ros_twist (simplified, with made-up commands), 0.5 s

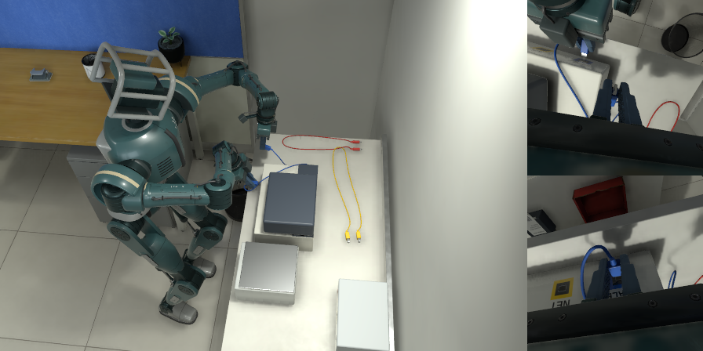R 345 155 47, 47 9 -88, -19 98 0, 16. L 361 251 171, -7 -16 -98, -22 97 -14, 11. Base. Camera 823 -989 1680, -22 57 -79, 95 30 -4

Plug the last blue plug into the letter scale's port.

right_twist: {linear: {x: 0.038, y: 0.009, z: 0.000}, angular: {x: 0.00, y: -0.01, z: 0.00}}
right_gripper: {position: 0.000}
left_twist: {linear: {x: 0.000, y: 0.000, z: 0.000}, angular: {x: 0.00, y: 0.00, z: 0.00}}
left_gripper: {position: 0.000}
cmd_vel: {linear: {x: 0.000, y: 0.000}, angular: {z: 0.000}}
